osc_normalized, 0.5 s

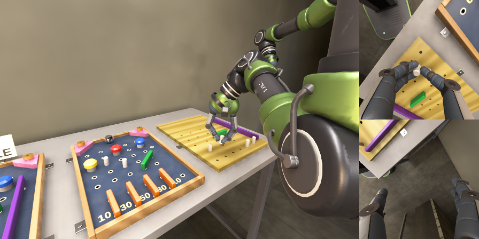R 685 -52 185, 0 0 -100, 100 0 0, 126, tips 0 -75 146, 12 74 147, -12 74 147. L 363 248 78, 0 0 -100, 34 94 0, 3, tips 0 9 145, 12 -10 147, -12 -10 146. Base. Camera -129 412 336, 93 -5 -36, -5 -100 0

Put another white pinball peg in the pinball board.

[-0.002, 0.000, 0.001, 0.000, 0.000, 0.000, -1.00, 0.000, 0.000, 0.000, 0.000, 0.000, 0.000, 0.000, 0.000, 0.000, -0.173, 0.671, 0.022, -0.044, 0.017, 0.000, 1.00, 0.000, -0.011, -0.005, 0.000, 0.012, -0.007, 0.000, 0.012, -0.006, 0.000, 0.000, 0.000]
